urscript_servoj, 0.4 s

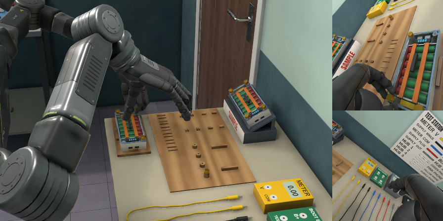R joints 125 56 -75 114 -91 99 -123, 434 -228 358, 0 0 -100, 100 0 0, 96, tips 15 -12 123, 21 106 124, 4 106 125, -13 107 122, -28 104 102. L joints 111 77 -119 111 98 -40 -17, 453 311 51, -1 1 -100, -71 70 1, 15, tips 18 -33 124, 24 -63 125, 6 -62 125, -10 -43 56, -22 -42 51. Torso joints 220. Base. Camera 300 -1028 856, 16 84 -52, 98 -19 0
servoj([2.1794, 0.9815, -1.3142, 1.9952, -1.5935, 1.7234, -2.1404]) # right
rq_move(0) # right
set_thumb([0.015, -0.012, 0.123]) # right
set_index([0.021, 0.106, 0.124]) # right
set_middle([0.004, 0.106, 0.125]) # right
set_ring([-0.013, 0.107, 0.122]) # right
set_little([-0.028, 0.104, 0.102]) # right
servoj([1.9441, 1.3356, -2.0776, 1.9311, 1.7175, -0.6933, -0.2946]) # left
rq_move(215) # left
set_thumb([0.018, -0.033, 0.124]) # left
set_index([0.024, -0.063, 0.125]) # left
set_middle([0.006, -0.062, 0.125]) # left
set_ring([-0.010, -0.043, 0.056]) # left
set_little([-0.022, -0.042, 0.051]) # left
set_torso([0.220])
set_base([0.000, 0.000, 0.0000])

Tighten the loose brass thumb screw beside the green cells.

servoj([2.1863, 0.9789, -1.3105, 1.9916, -1.5897, 1.7291, -2.1413]) # right
servoj([1.9228, 1.3668, -2.0462, 2.0471, 1.3363, -0.7006, 0.2768]) # left
set_ring([-0.010, -0.044, 0.056]) # left
set_little([-0.021, -0.041, 0.052]) # left
set_torso([0.217])
set_base([0.000, 0.000, 0.0002])
